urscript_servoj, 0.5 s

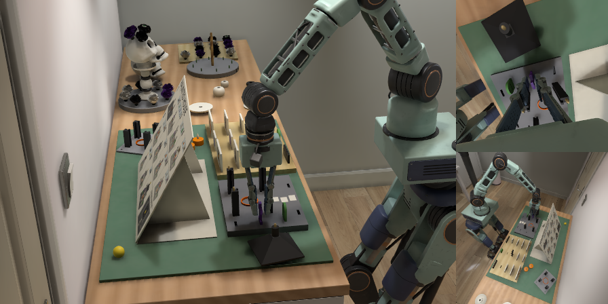R joints -38 33 -15 104 11 44 106, 470 215 73, 1 -1 -100, 100 2 1, 18. Torso joints 382. Base. Camera 637 1653 918, -6 -90 -43, -100 8 -4
servoj([-0.6662, 0.5813, -0.2650, 1.8126, 0.1917, 0.7682, 1.8518])
rq_move(222)
set_torso([0.382])
set_base([0.000, 0.000, 0.0000])

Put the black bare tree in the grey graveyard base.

servoj([-0.6396, 0.4641, -0.3004, 1.7803, 0.1547, 0.9143, 1.8220])
set_base([0.000, 0.000, 0.0001])
